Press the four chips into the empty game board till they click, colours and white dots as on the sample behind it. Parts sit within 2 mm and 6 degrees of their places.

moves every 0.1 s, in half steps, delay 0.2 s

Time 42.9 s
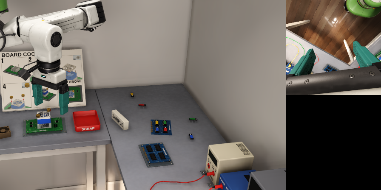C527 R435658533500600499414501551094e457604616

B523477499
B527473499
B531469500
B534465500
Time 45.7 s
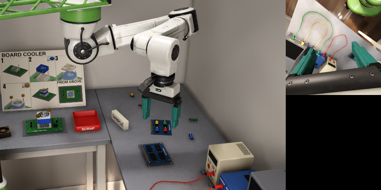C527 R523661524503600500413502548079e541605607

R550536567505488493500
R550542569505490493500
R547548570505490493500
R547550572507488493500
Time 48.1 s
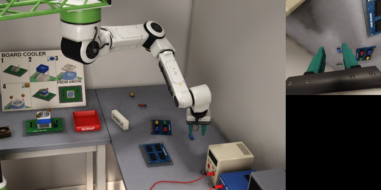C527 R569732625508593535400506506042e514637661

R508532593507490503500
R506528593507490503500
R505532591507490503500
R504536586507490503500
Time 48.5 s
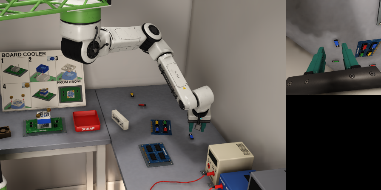C527 R571739645502591541400504498042e511640663

R500540565507490503500
R500540543507490503500
R500534520e503536486
R501524506502496500500e496534491
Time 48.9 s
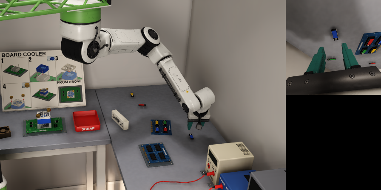C527 R572748662496588546401501490042e511646662

R500512500
hold
hold
hold
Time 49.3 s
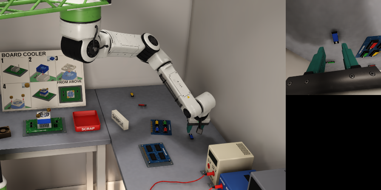C527 R572752662495588547401500488042e510650661

hold
R491506502
R483516505500500500490
R485522505e491520502
R491522502500500500479e492528498
R496518499e494522497
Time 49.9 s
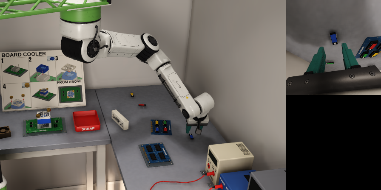C527 R570754663495588547401500488042e509652662

R498510500e498512498
hold
hold
R500500500500500500494
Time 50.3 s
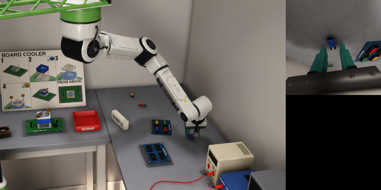C527 R569757663495588547401500488023e508655661

R500500500
hold
R500502500
R500504500500500500485
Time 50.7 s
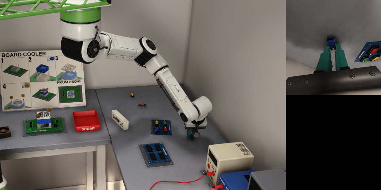C527 R569758663495588547401500488015e508655661

hold
hold
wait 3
R500488500
R498472498
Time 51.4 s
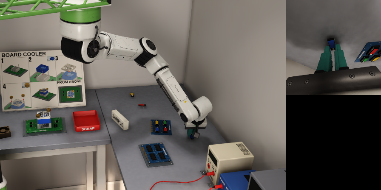C527 R569758663495588547401500488012e508656661

R493452495
R486442487500498500500
R469442470500496500500
R452450452500496502500
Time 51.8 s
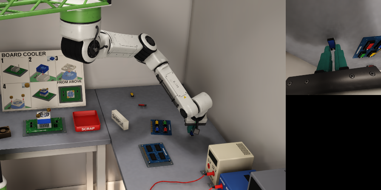C527 R568751662495588547401500488012e507652663

R438470439500494502500
R432488432
R428498429502496500500e487512506
R428498431502494500500e489518502
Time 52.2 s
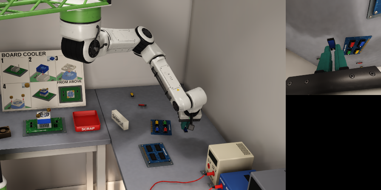C527 R558742652493588547401500485012e504645668

R430500429e492522498
R430500429500496502500e494524497
R428500429500496502500
R428504429500494500500
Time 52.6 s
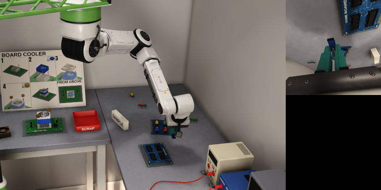C527 R543742637492588547402500482012e501648669

R432510432500494500500
R437520437
R452530452500496500500
R468534467500496500500
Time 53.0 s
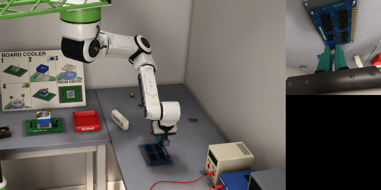C527 R528744622490588547402500478012e502655666

R483530482e496530489
R493524495
hold
hold
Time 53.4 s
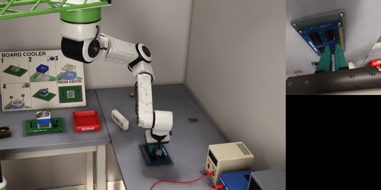C527 R522751616489588547403500477012e502663662

R500500500
R500500500500498500500
hold
hold
R502506500
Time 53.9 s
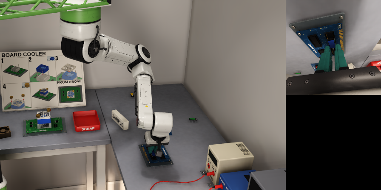C527 R522751616489588546403500476012e502663662

R504512501
R502514500
R500508500
R500504500
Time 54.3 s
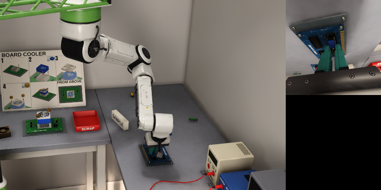C527 R523753617489588546403500476012e502664662

R500502500
R498502500
R496504499
R498504500
R500506500
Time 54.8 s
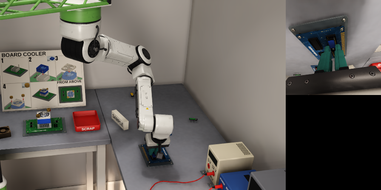C527 R523754617489588546403500476012e502665661

hold
R498508500
hold
hold
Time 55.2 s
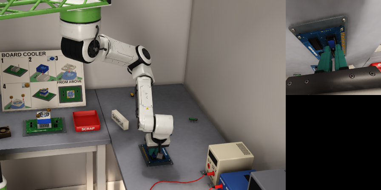C527 R523754616489588547403500476012e502665661

R498504500
R498502500
R496502499
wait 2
R502500500
R504500501
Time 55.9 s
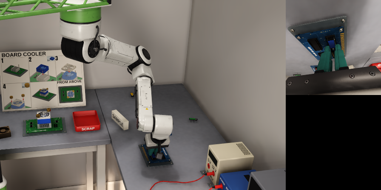C527 R522754616489588546403500476012e502665661

R504500501
R502500500
R500502500
hold
R500502500
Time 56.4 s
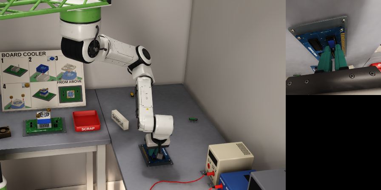C527 R522754616488588546403500476012e502665661

hold
R500502500
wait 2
R500508500
R500514500
R500520500
R500522500
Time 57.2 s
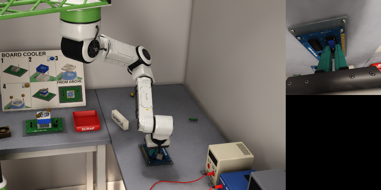C527 R522755616489588547403500476012e502665661

R500524500
R500526500
hold
hold
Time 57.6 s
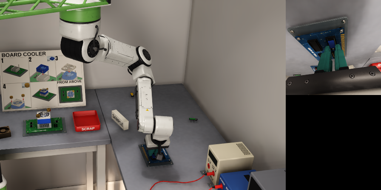C527 R522755616488587548403500476012e503665660

R500516500
R500508500
R500500500
R500496500
R500494500
hold
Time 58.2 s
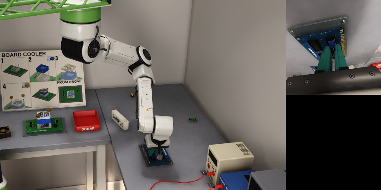C527 R522755616488588547403500476012e503665661

hold
R500494500500500500519
hold
hold
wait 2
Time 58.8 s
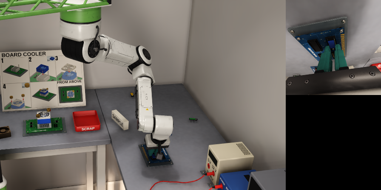C527 R522755616489588546403500476012e502665661

hold
hold
hold
hold
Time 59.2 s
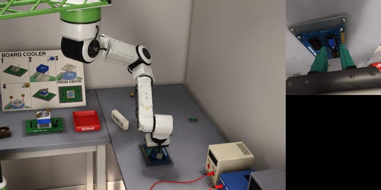C527 R522754617489588546403500476031e502664661

hold
R500488498e495500503
R500474500500498500500
R498460510499494494500
R500452522496488487500
R499456549493480482500
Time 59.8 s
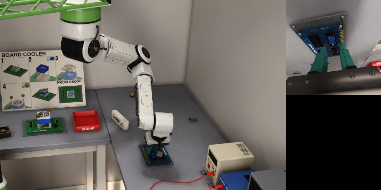C527 R522751617488588546403500475031e502664662

R494468572492476478500
R492484592492476476500
R492494602490476476500e381466558
R493500609488474477500
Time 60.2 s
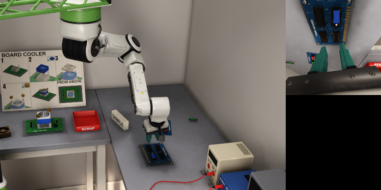C527 R522743628495591541409512461031e491656672

R493500609488474477500
R494500607488476477500
R492500606486476479500
R491500608486476479500
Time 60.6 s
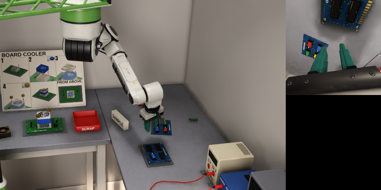C527 R520742651504594533421523443031e465649683

R493498609486476479500
R494498607483474480500
R494498607483474480500
R494500607483474482500
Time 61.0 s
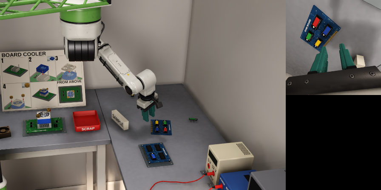C527 R518742677514596522438526426031e440643684

R492500606483474482500e449510488
R494498607481474484500e461516488
R492500606481474484500
R494502607480474486500
